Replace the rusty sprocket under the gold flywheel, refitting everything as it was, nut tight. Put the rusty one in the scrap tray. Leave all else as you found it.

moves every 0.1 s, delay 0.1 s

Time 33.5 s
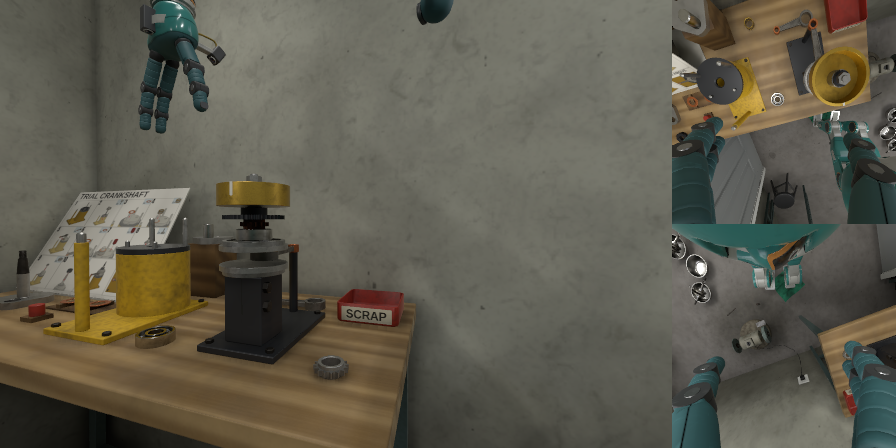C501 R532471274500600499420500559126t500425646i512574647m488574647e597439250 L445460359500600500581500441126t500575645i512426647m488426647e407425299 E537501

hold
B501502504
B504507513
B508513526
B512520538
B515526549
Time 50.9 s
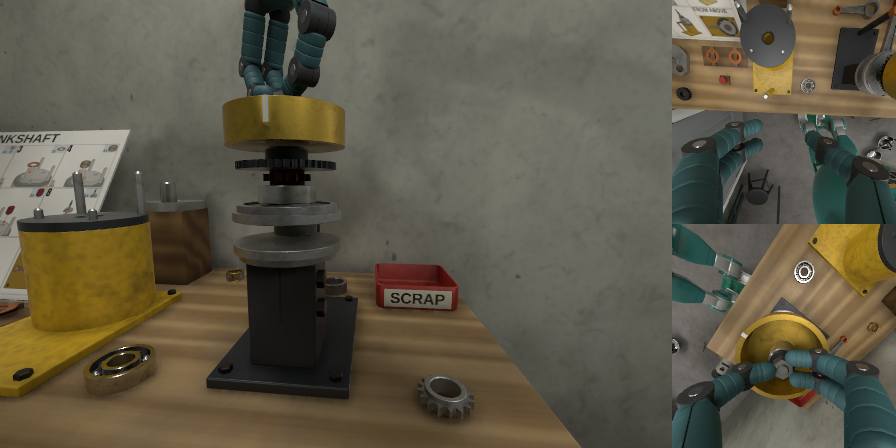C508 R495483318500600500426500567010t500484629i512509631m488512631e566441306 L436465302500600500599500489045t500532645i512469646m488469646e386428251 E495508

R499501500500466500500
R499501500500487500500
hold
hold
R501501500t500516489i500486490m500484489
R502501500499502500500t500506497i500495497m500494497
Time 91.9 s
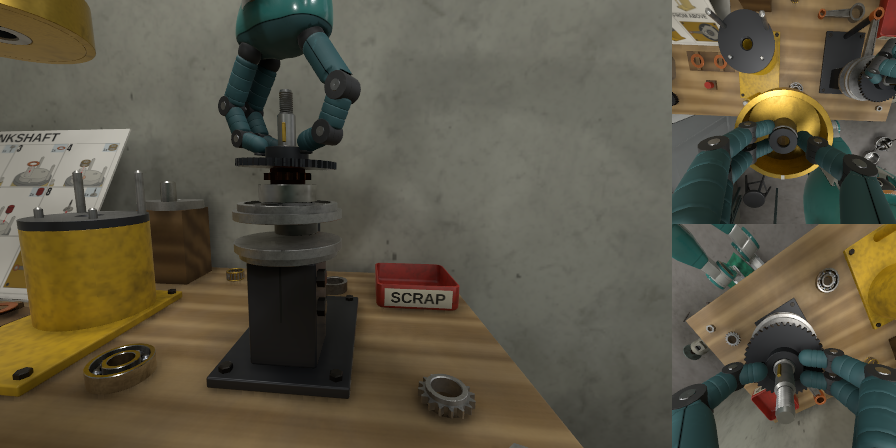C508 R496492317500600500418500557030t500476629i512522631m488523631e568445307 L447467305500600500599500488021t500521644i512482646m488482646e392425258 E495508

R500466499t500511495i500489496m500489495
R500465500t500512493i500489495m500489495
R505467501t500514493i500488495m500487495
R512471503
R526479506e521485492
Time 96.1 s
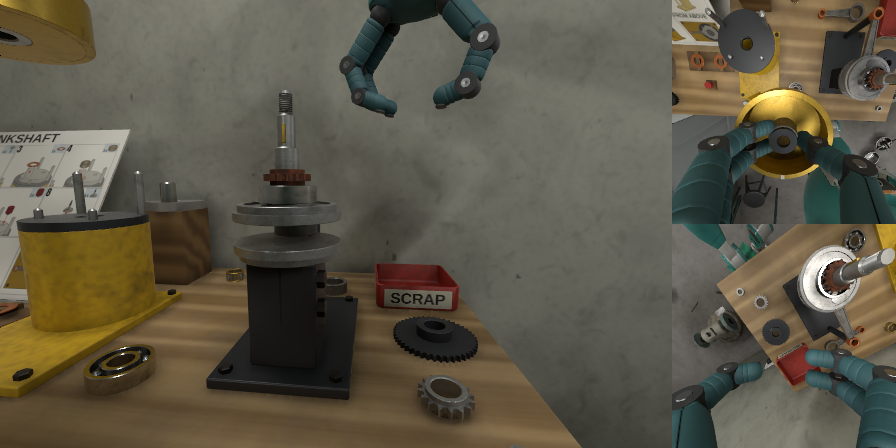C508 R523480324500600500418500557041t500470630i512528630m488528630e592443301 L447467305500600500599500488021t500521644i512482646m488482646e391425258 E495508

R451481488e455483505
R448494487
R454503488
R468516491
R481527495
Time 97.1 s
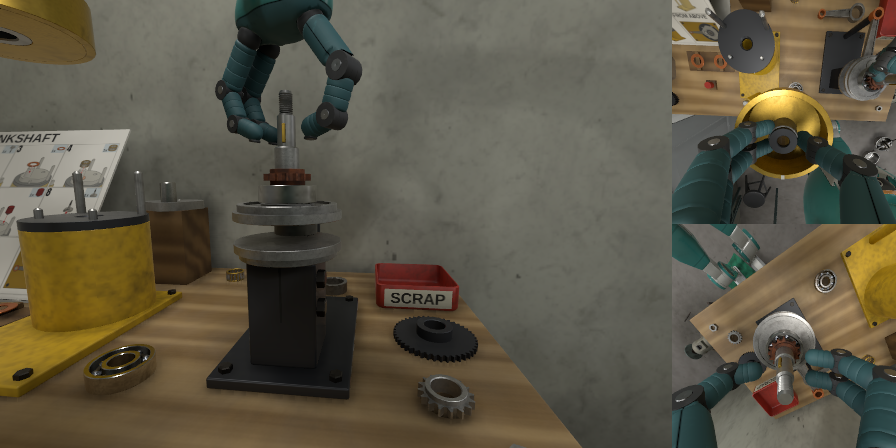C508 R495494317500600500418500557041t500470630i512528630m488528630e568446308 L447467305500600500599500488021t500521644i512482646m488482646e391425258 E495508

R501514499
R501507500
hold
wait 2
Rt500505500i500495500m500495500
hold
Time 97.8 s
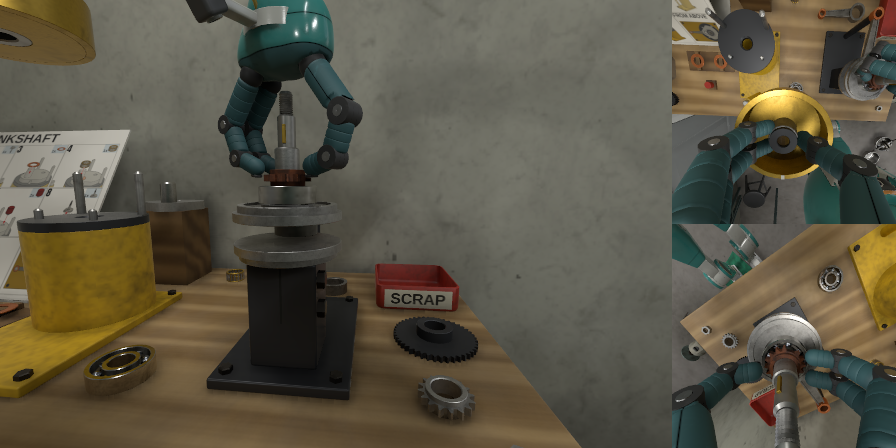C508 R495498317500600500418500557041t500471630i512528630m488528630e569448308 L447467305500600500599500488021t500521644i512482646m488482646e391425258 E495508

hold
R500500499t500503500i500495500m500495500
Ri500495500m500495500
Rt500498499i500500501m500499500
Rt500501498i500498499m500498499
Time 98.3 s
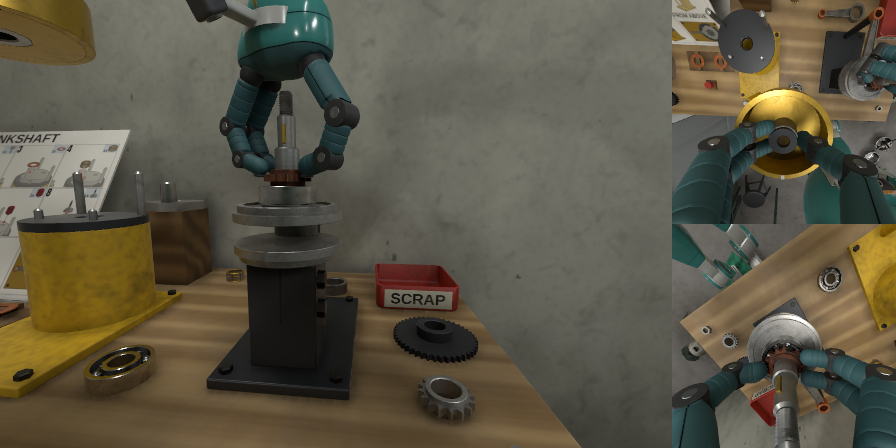C508 R495498317500600500418500557032t500475630i512523631m488524631e569448308 L447467305500600500599500488021t500521644i512482646m488482646e392425258 E495508

Rt500504497i500497498m500496498
Rt500506497i500495497m500494497
hold
R500497499t500507497i500493497m500492497
R500492499t500507498
R500483500
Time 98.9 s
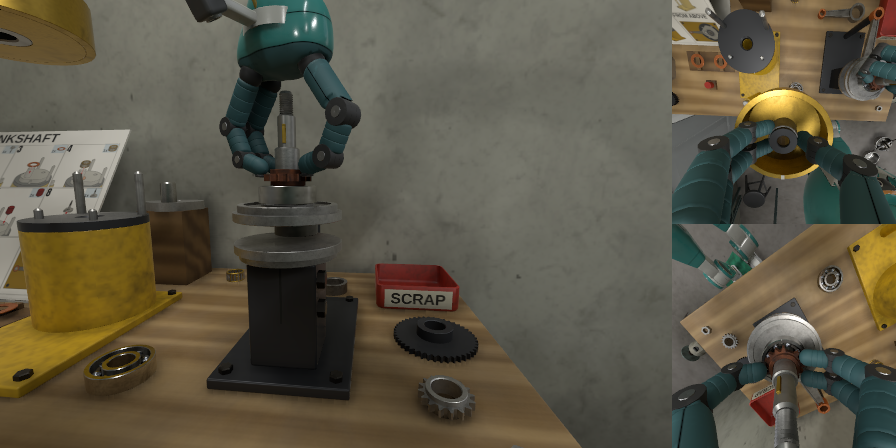C508 R495498317500600500418500557031t500475629i512523631m488524631e568447308 L447467305500600500599500488021t500521644i512482646m488482646e392425258 E495508

R501475500
R501469499
R501467499
R500467500
R500468501500501500500
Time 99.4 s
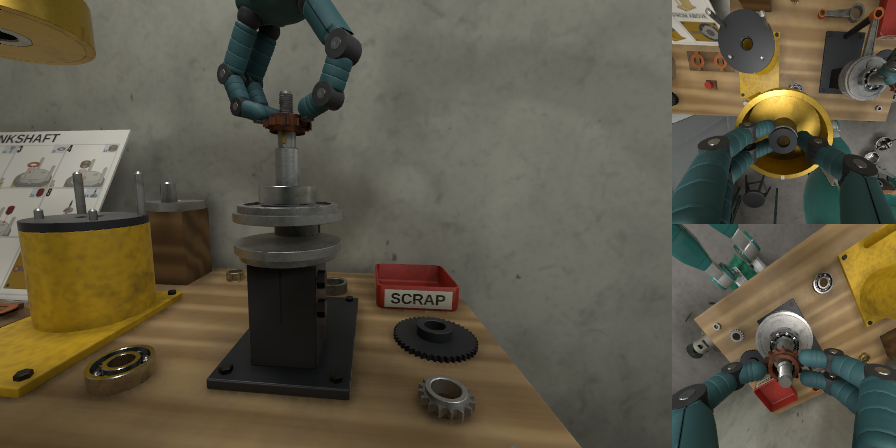C508 R496485317500600500418500557031t500474630i512522630m488523631e567442306 L447467305500600500599500488021t500521644i512482646m488482646e391425258 E495508

R504470504500506500500
R510474510500514500500e503484493
R518482519500525500500e511484492
R527491527500536500500e518485491
R533497533500543500500e520490493
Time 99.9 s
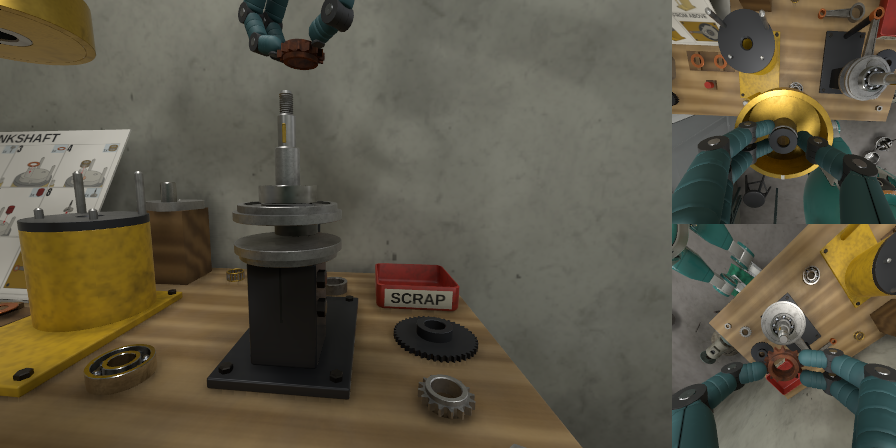C508 R501470323500600500436500577031t500474630i512522630m488523631e570432302 L447467305500600500599500488021t500521644i512482646m488482646e392425258 E495508

R534500535501546500500t500508496i500494499m500494498e518496496
R534504534501546500500e518502498
R535512535500547501500e517505500
R534524534500546501500e517509501
R532536533501544500500
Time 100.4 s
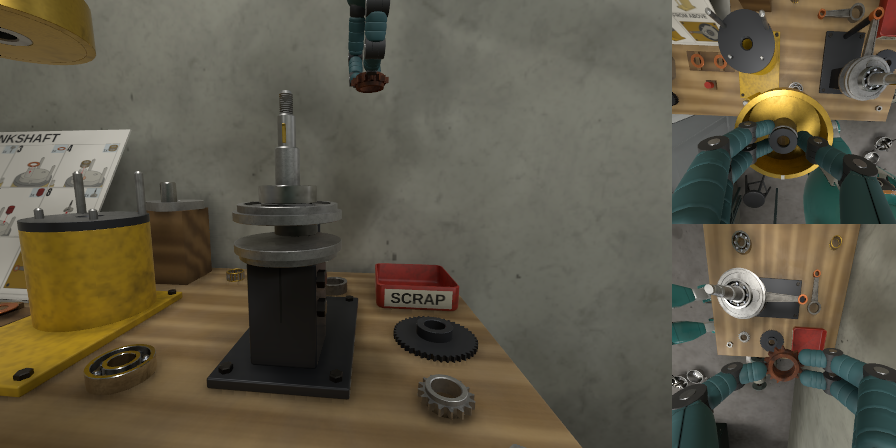C508 R517472340500600499507501600031t500475630i512522631m488523631e578432301 L447467305500600500599500488021t500521644i512482646m488482646e392425258 E495508

R528549528500538500500
R522558522500530500500
R517564517501523500500
R513565514501519500500
R511561511500515500500
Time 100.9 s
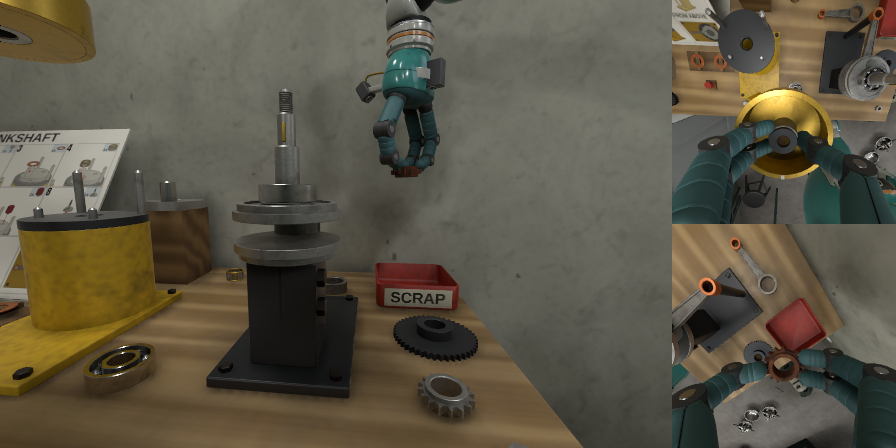C508 R531503354500600500569500573031t500475630i512522632m488523631e587447305 L447467305500600500599500488021t500521644i512482646m488482646e391425258 E495508

R507553507500510501500
R504541503501506501500
R502527501
R500514500
hold
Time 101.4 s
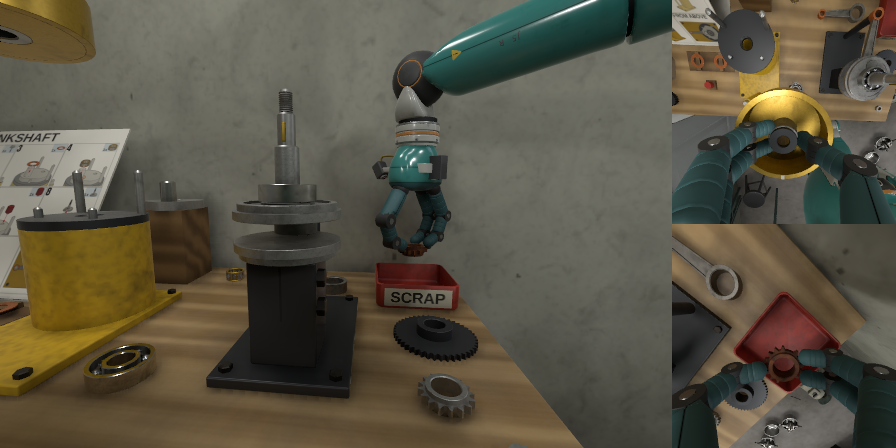C508 R534525357500600500578500562031t500475630i512522632m488523631e588456307 L447467305500600500599500488021t500521644i512482646m488482646e391425258 E495508

hold
hold
R500507500
R499515501
R499524501
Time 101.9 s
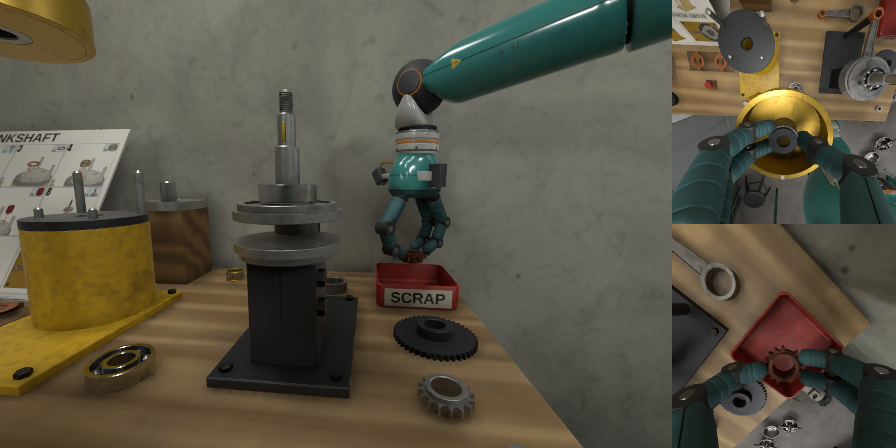C508 R534527357500600500578500562031t500475630i512522632m488523631e588457307 L447467305500600500599500488021t500521644i512482646m488482646e392425258 E495508

R500527501
R501523500
R500514500
R500506499
hold
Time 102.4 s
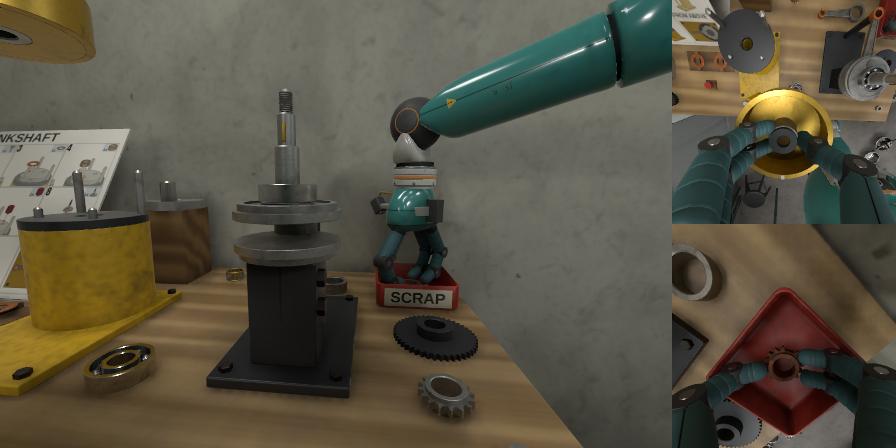C508 R534539358500600500578500562031t500475630i512522631m488523631e587463308 L447467305500600500599500488021t500521644i512482646m488482646e391425258 E495508

hold
hold
Rt500504498i500497499m500497499
R500500500500499500500t500500501i500499500m500499500
Rt500498500i500502500m500502500
Rt500497500i500503500m500503500
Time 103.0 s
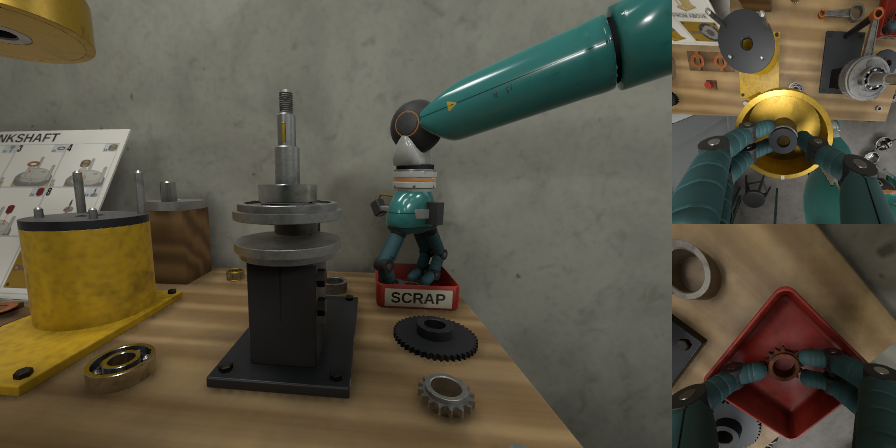C508 R534539358500600500578500563031t500474630i512522632m488523631e587463308 L447467305500600500599500488021t500521644i512482646m488482646e392425258 E495508

R500494500t500497500i500504500m500504500
R500486500t500499500i500504500
R500473500i500502499m500501499
R500463499
R500453498
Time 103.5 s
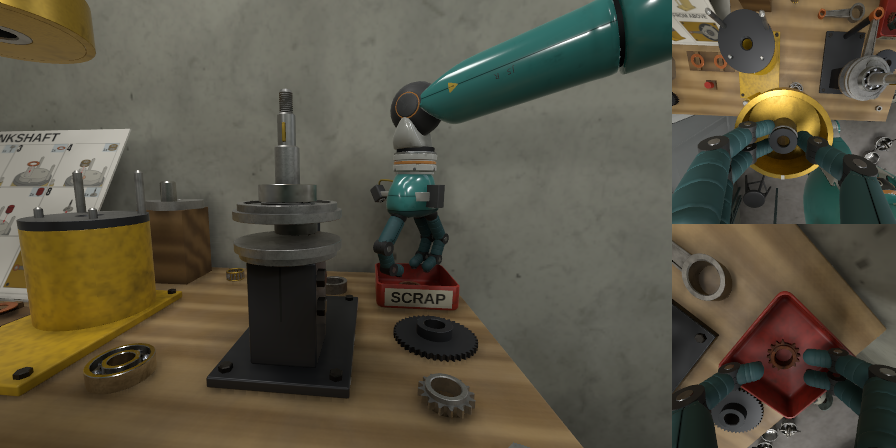C508 R534531358500600500578500563038t500472630i512526631m488527631e587460307 L447467305500600500599500488021t500521644i512482646m488482646e391425258 E495508

R500448496500501500500e500471495
R499456486499502500500e504475494
R497468474499504499500e510480491
R496485459499506500500e519487489
R494493447500507500500e522487487
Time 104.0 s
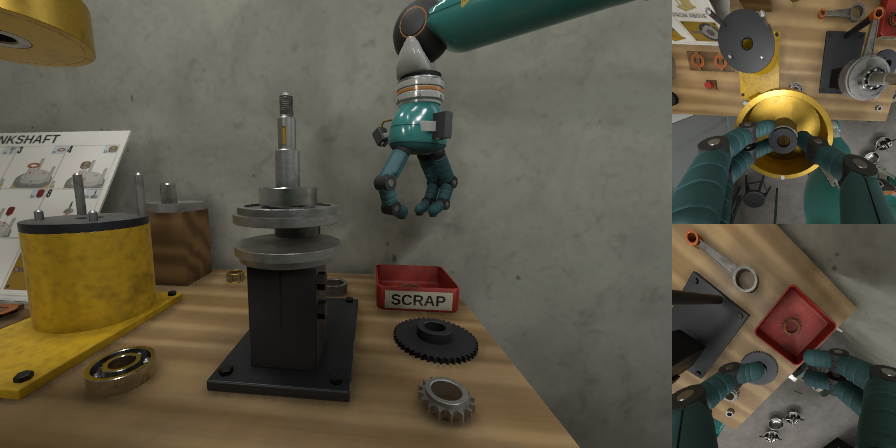C508 R533510350500600500580500560037t500472630i512526631m488526631e590449304 L447468305500600500599500488021t500521644i512482646m488482646e391425258 E495508

R493499439500508500500e520488487
R492500435499509500500
R493504435499509500500
R493509438499508500500
R494521448499507501500
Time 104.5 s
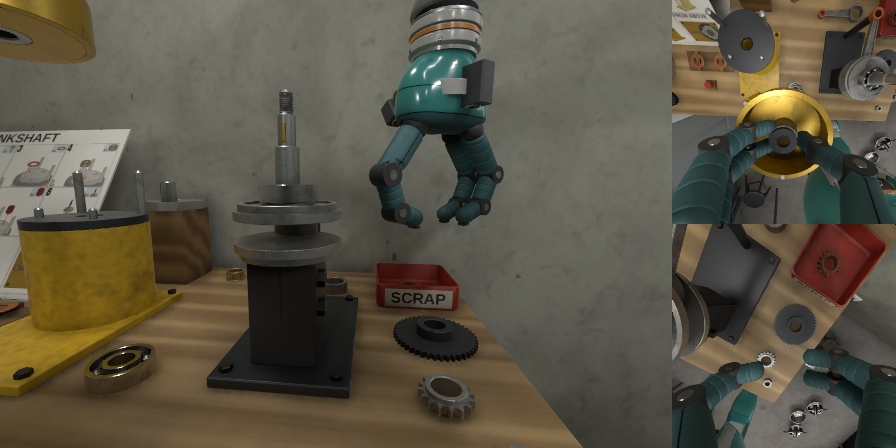C508 R529510317501600501588499547037t500472630i512526631m488526631e600442298 L447467305500600500599500488021t500521644i512482646m488482646e392425258 E495508

R496533459498505501500e497508504
R497540474498503500500e495513508
R498539487499502500500e495517509
R499531495e497515507
R500519499
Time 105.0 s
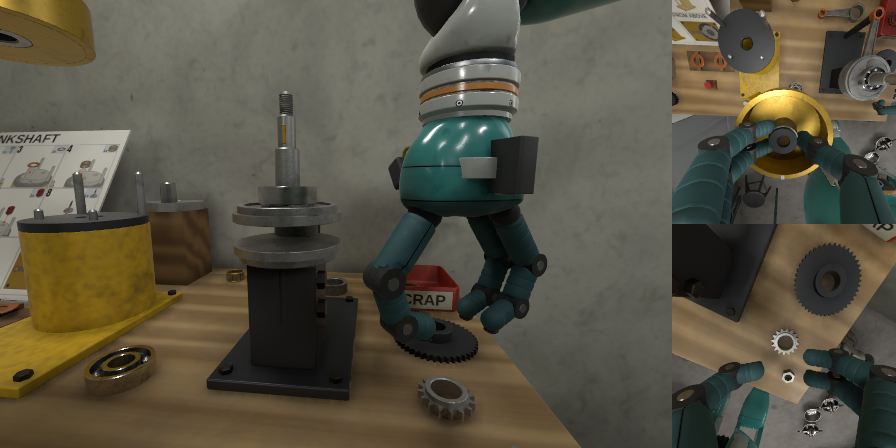C508 R527529301500600500591500540037t500472630i512526631m488526631e598449301 L447467305500600500599500488021t500521644i512482646m488482646e391425258 E495508

R500508500
hold
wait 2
R500505502500502500500t500496500i500505500m500505500
R500512503500505500500
R501520503500506500500i500504500m500504500
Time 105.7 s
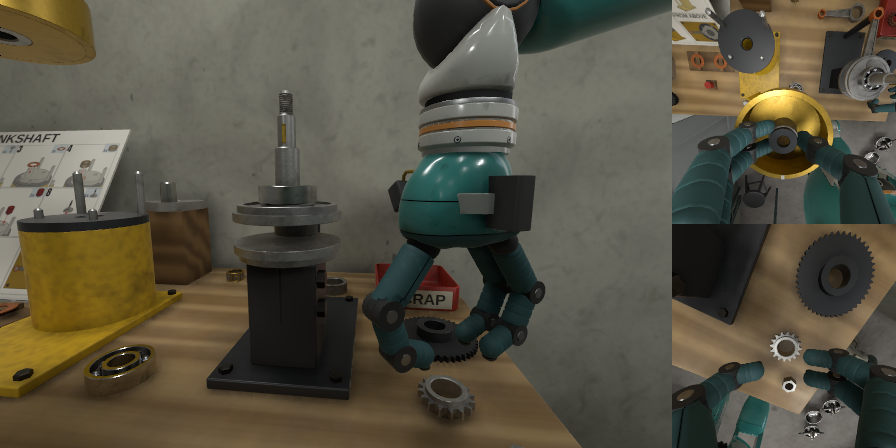C508 R527533302500600500592500539041t500471630i512528631m488528631e598452302 L447467305500600500599500488021t500521644i512482646m488482646e391425258 E495508

R501524503500505501500
R500520502500503501500 Lt500465481i500530485m500530485
R500513501
R500506500
hold
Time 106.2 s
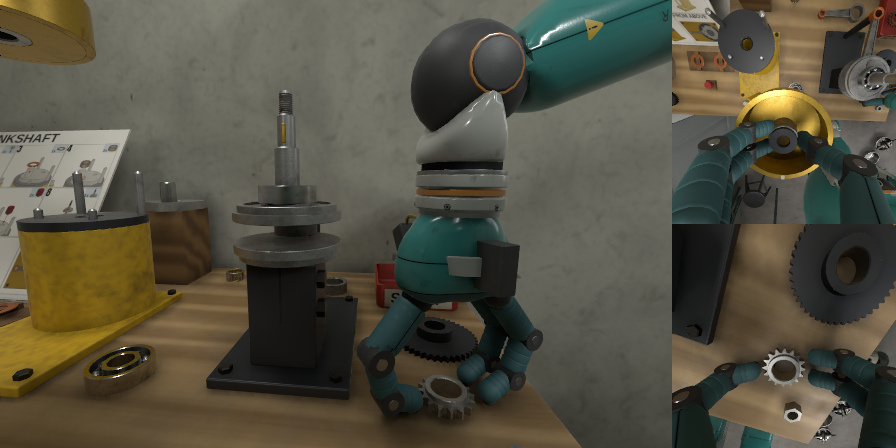C508 R528542303500600500594500533045t500468630i512531630m488531630e597457303 L447467305500600500599500488021t500521644i512482646m488482646e391425258 E495508

hold
Rt500503499i500495500m500495500
R499500499
R499500499500500500500t500504499
Rt500505500i500495500m500495500
Ri500495500m500495500
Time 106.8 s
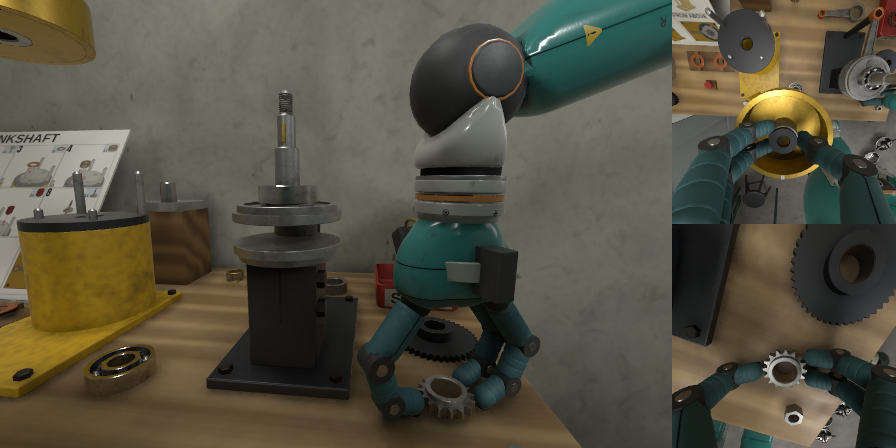C508 R527542303500600500595500533038t500472629i512526630m488526630e597457303 L447467305500600500599500488021t500521644i512482646m488482646e392425258 E495508

Ri500495500
Rt500500499i500499500m500499500
Rt500505497i500496498m500496498
Rt500510495i500492496m500492496
Rt500512495i500491496m500490496
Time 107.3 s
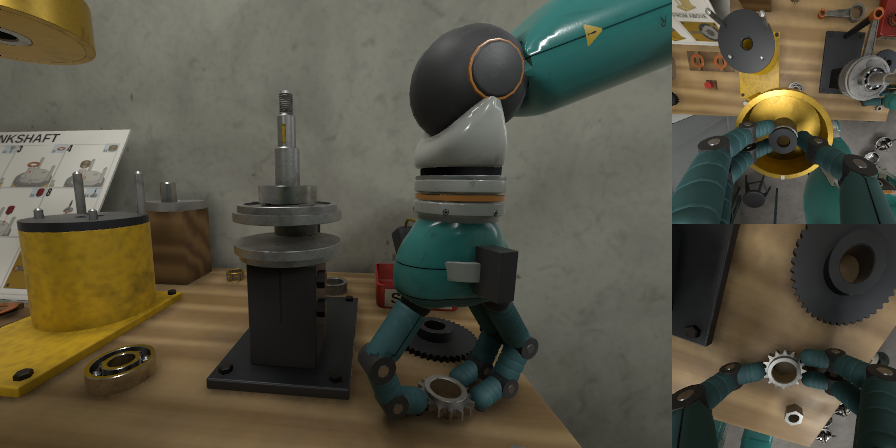C508 R527542303500600500595500533033t500474629i512523630m488524630e597457303 L447467305500600500599500488021t500521644i512482646m488482646e392425258 E495508

Rt500512495i500489496m500489496
R500499500t500512496
R500494500
R500487500
R500475500e502482496
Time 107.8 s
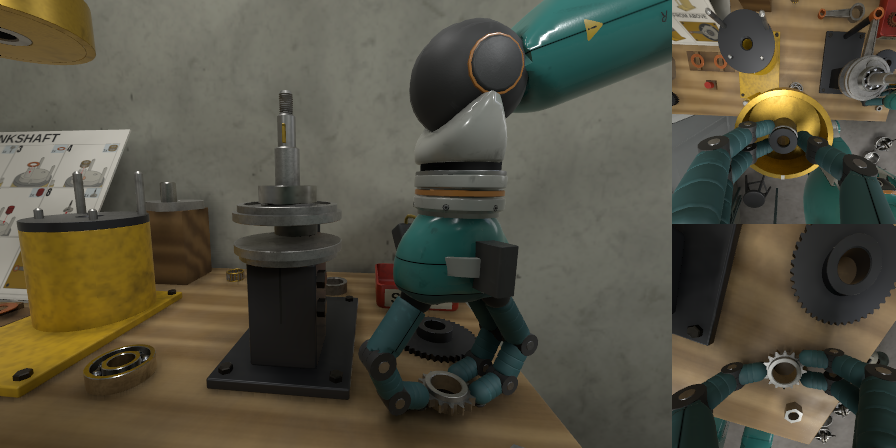C508 R527541303500600500595500533031t500475629i512522630m488523630e597457303 L447467305500600500599500488021t500521644i512482646m488482646e391425258 E495508

R500462500
R497448501
R494437503
R491433504500501499500e496467490
R489432505e492468491
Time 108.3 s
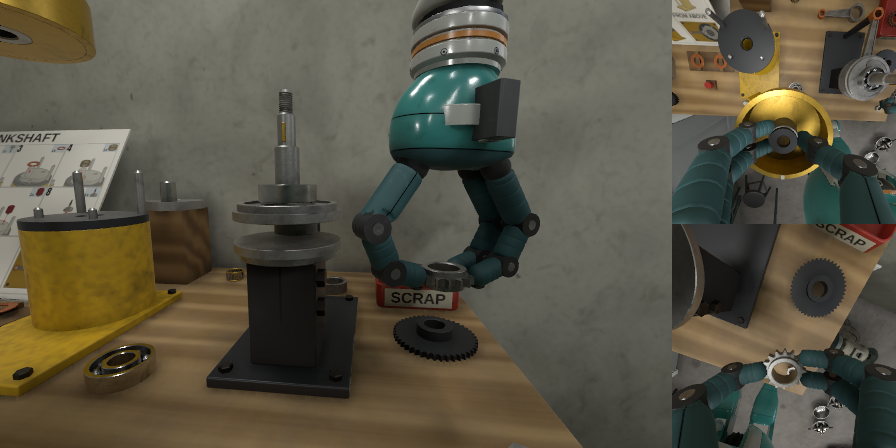C508 R525515304499600500595500533031t500475629i512522630m488523630e599444299 L447467305500600500599500488021t500521644i512482646m488482646e391425258 E495508

R485432507e486470493
R479436510e479473496
R467444515
R457455519
R453471521
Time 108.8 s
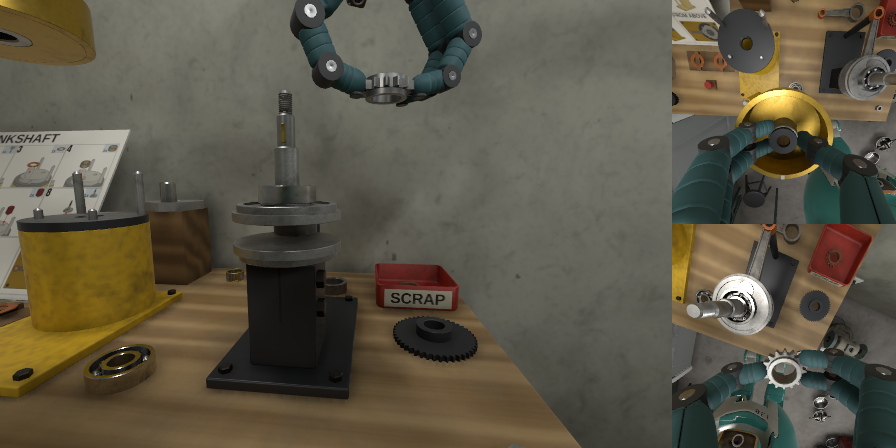C508 R510480311500600499595500532031t500475629i512522630m488523630e583428297 L447467305500600500599500488021t500521644i512482646m488482646e391425258 E495508

R456485519501500500500
R469495514
R481498509
R492499505
hold
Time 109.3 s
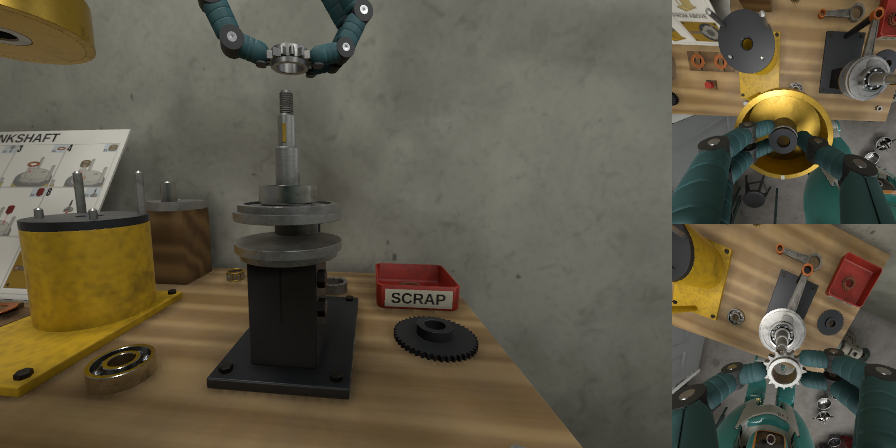C508 R496476317500600499595500532031t500475629i512522630m488523630e567427300 L447467305500600500599500488021t500521644i512482646m488482646e392425258 E495508

R500500500
hold
R500501499
R500506500500500501500
R500513500e503502501
R500522500499500501500
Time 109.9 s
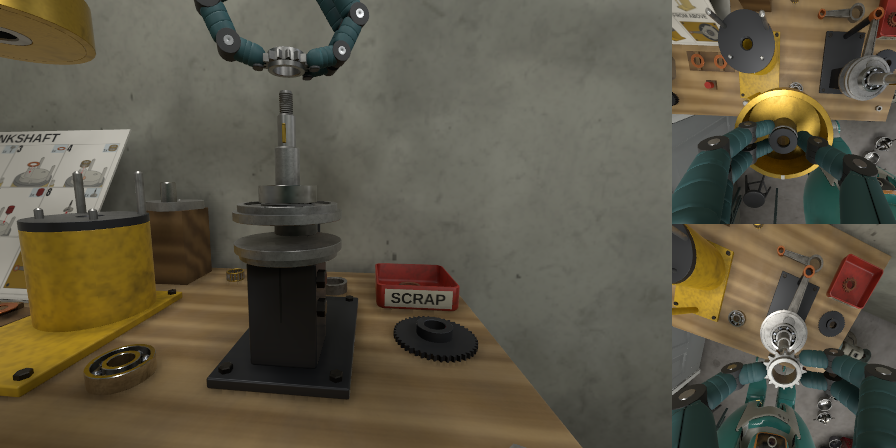C508 R495477318499600500595501532031t500475629i512522630m488523630e568428300 L447467305500600500599500488021t500521644i512482646m488482646e392425258 E495508

R500527499
R500529499
R500525500
R500521500
R501518500
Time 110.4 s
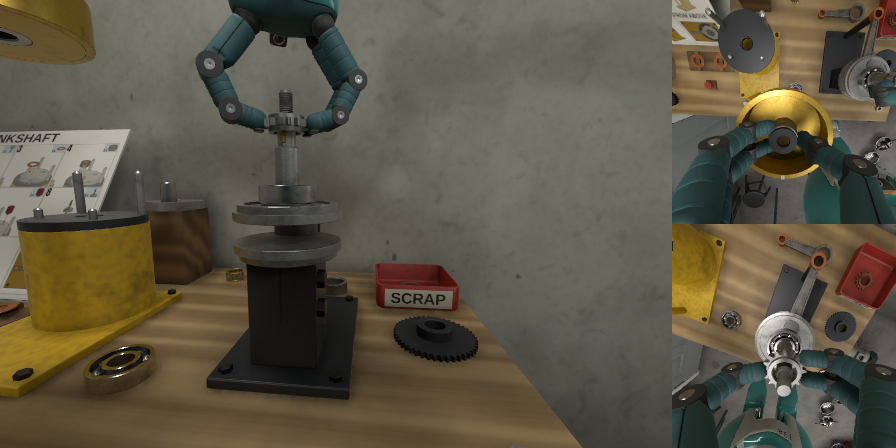C508 R495491318499600499595501532031t500475629i512522630m488523630e569434303 L447467305500600500599500488021t500521644i512482646m488482646e391425258 E495508

R500517499
R500516499
R500513499
R501509500
hold
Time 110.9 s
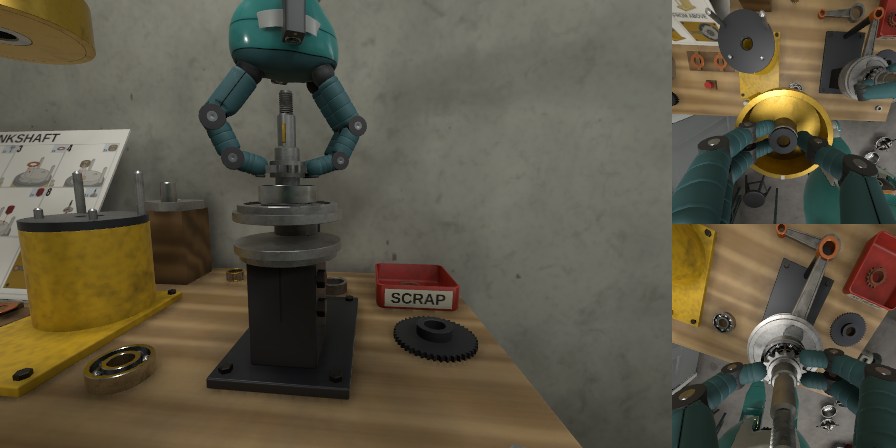C508 R495499317499600499595501532031t500475629i512522630m488523630e569437304 L447467305500600500599500488021t500521644i512482646m488482646e391425258 E495508

R500501500
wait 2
Rt500506497i500495498m500495498
Rt500501500i500499500m500499500
Rt500498500i500501500m500501500
R501499499t500497500i500503500m500503500
R501494499t500497500i500504500m500504500
R500486500t500494501i500507500m500506500
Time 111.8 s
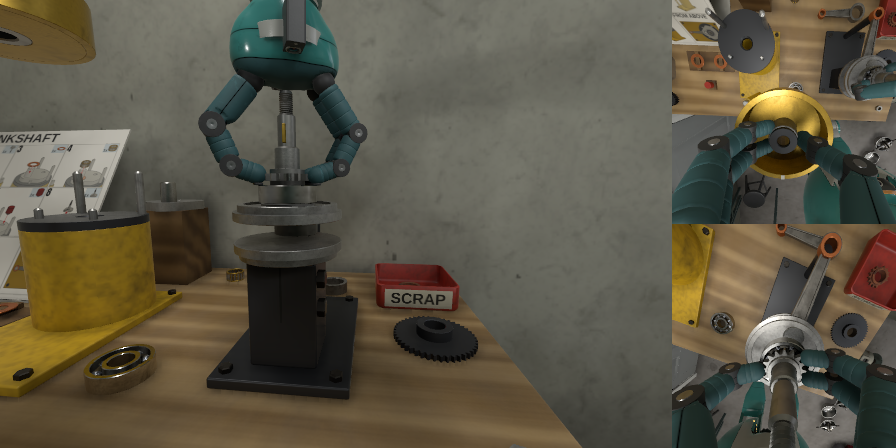C508 R495500317499600499595501532036t500472629i512524630m488525630e569437304 L447467305500600500599500488021t500521644i512482646m488482646e392425258 E495508

R500472500t500496500e499486494
R500460500e498481491
R500454500e497480490
R503455500e498481490
R512462502
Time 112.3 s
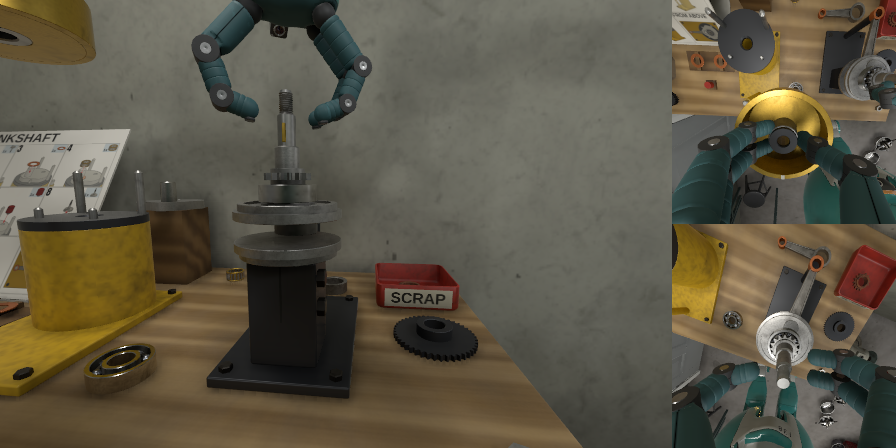C508 R495484318499600499595502532046t500468629i512531630m488530630e568430301 L447467305500600500599500488021t500521644i512482646m488482646e392425258 E495508

R524474505
R541487510
R553497513500500499500
R558508514
R554519512501500499500
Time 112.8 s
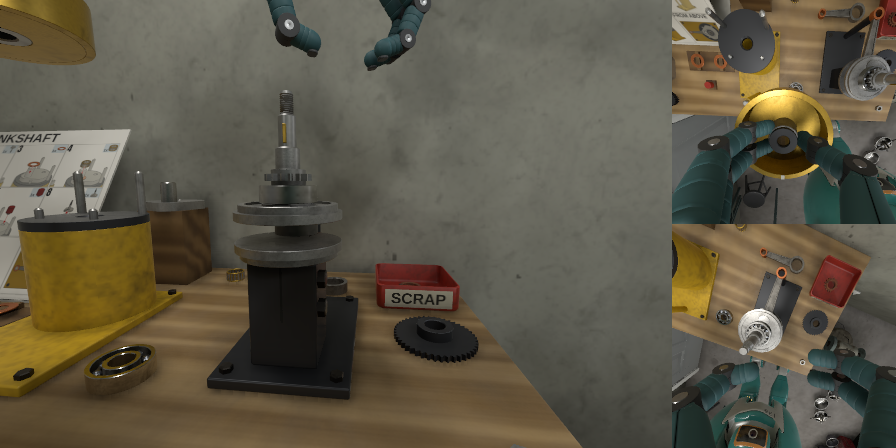C508 R512472322499600499595501532046t500467629i512531630m488530630e581427297 L447467305500600500599500488021t500521644i512482646m488482646e391425258 E495508

R542536509e537516494
R528551506e527520498
R516561504e517524503
R509565502e510525506
R505566501e506527508
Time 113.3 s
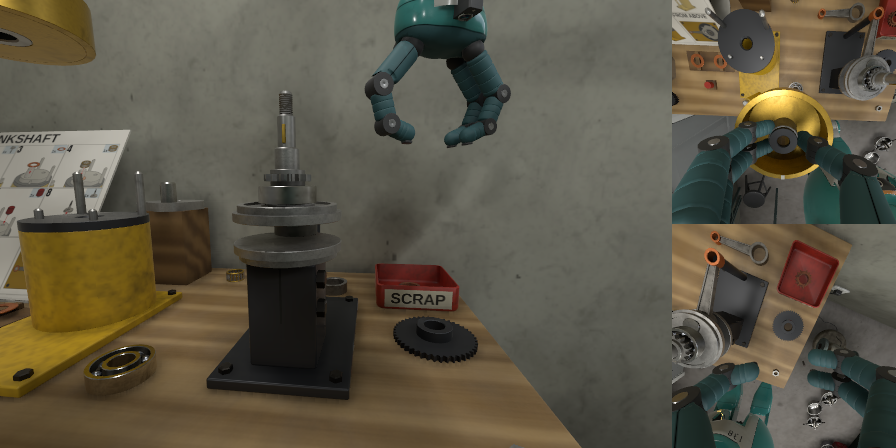C508 R531494326500600500595500532046t500467629i512531630m488530630e599437296 L447467305500600500599500488021t500521644i512482646m488482646e391425258 E495508

R504565500e504526508
R503559500
R502547500500499500500
R501534499
R500519500
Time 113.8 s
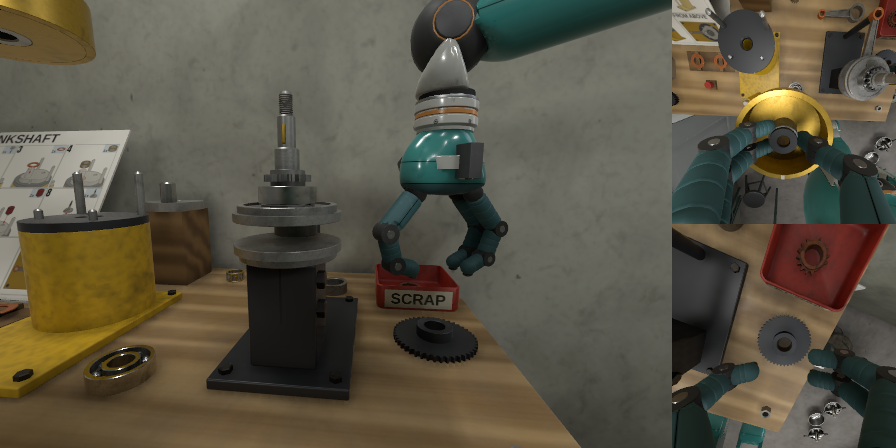C508 R533526327501600500595500532046t500467629i512531630m488530630e600451300 L447467305500600500599500488021t500521644i512482646m488482646e391425258 E495508

R500509500
hold
hold
hold
R501504500
R500509500
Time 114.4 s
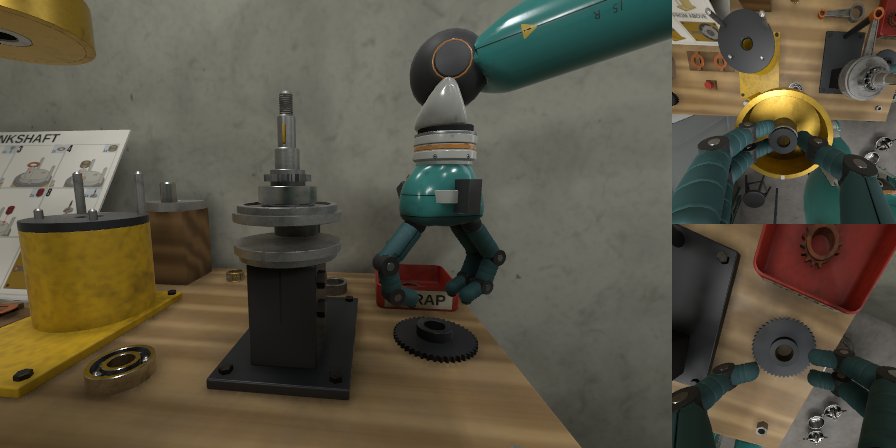C508 R533532327500600500594500533046t500467629i512531630m488530630e600454301 L447467305500600500599500488021t500521644i512482646m488482646e391425258 E495508

R500516500
R500519500
R500516500
R500510500
R501504500
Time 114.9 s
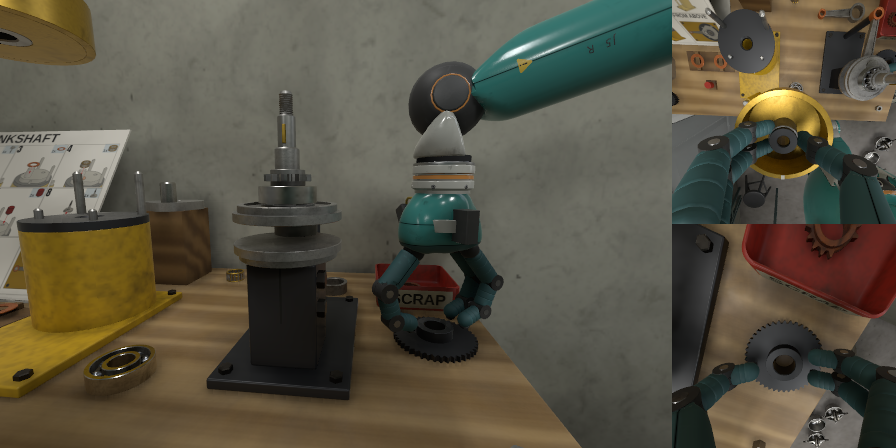C508 R533540327501600500594500533046t500467629i512531630m488530630e599458302 L447467305500600500599500488021t500521644i512482646m488482646e391425258 E495508

hold
hold
R500500500
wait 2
Rt500504500i500495500m500495500
R499500500
Rt500506500
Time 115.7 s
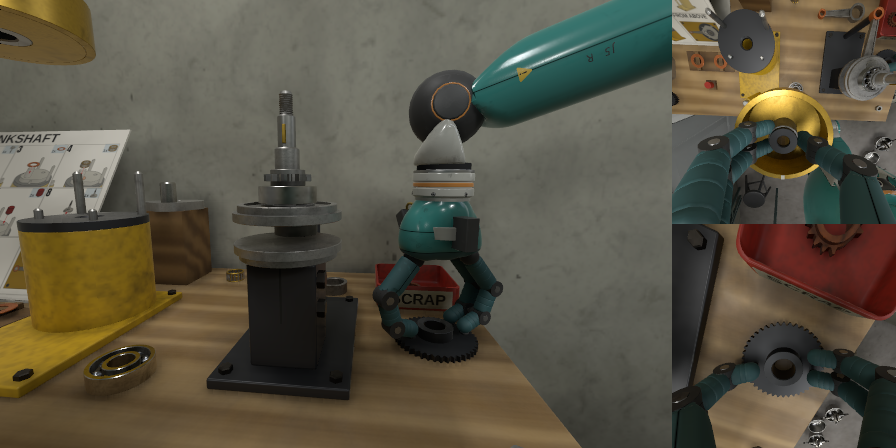C508 R533541327501600500594499533041t500470629i512528630m488527630e599458302 L447467305500600500599500488021t500521644i512482646m488482646e391425258 E495508

Rt500505500i500495500m500495500
Ri500495500m500495500
Rt500503500i500495500
Rt500498500i500495500m500501500
Rt500501499i500499499m500498499
R500500499t500506497i500495498m500494498
Rt500509496i500494497m500492497
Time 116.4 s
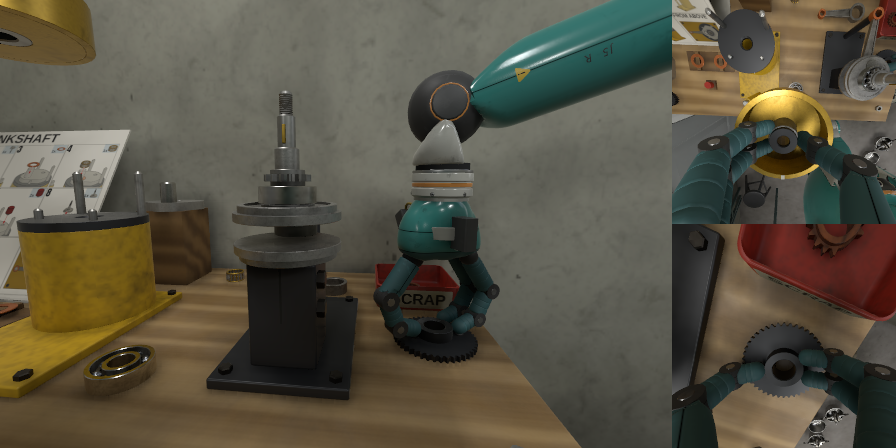C508 R533541327501600500594500533031t500474629i512522630m488523630e599458302 L447467305500600500599500488021t500521644i512482646m488482646e391425258 E495508

Rt500507497i500495498m500494498
R500499500t500507497i500494497
R500494500m500494497
R500487500t500509497i500492497m500492497e501491498
R500472500t500510497m500491497e504482495
R500458499t500511496i500490497m500490497
R495444499t500512495i500489496m500489496
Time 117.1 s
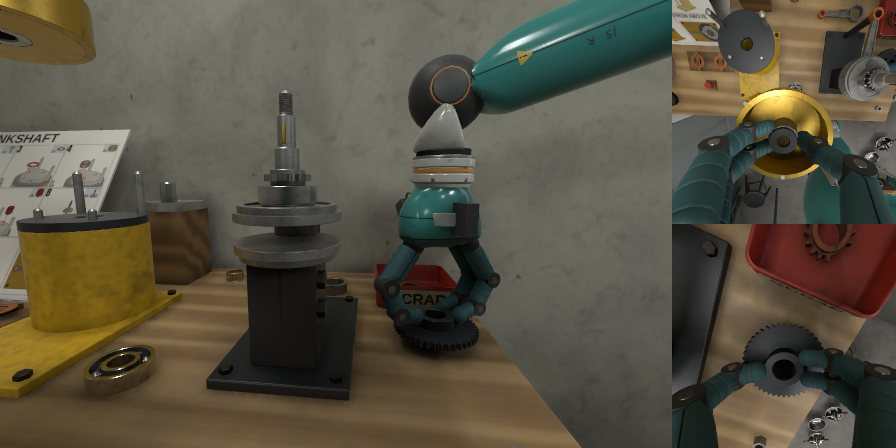C508 R533532327500600500595500533030t500475629i512522631m488523631e600452301 L447467305500600500599500488021t500521644i512482646m488482646e391425258 E495508

R491435498t500512494i500488495m500488495
R488429497e493468493
R487429496500501500500e488468494
R481431495e481470496
R473436493e473472499
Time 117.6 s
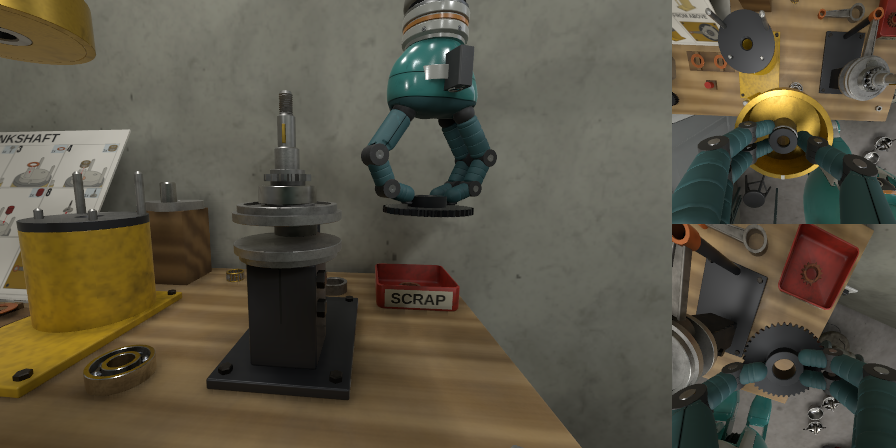C508 R527497326500600500595500532030t500475629i512522631m488523631e595437297 L447467305500600500599500488021t500521644i512482646m488482646e391426258 E495508

R459447489e461474502
R448457487
R446475486
R451486487
R465495491
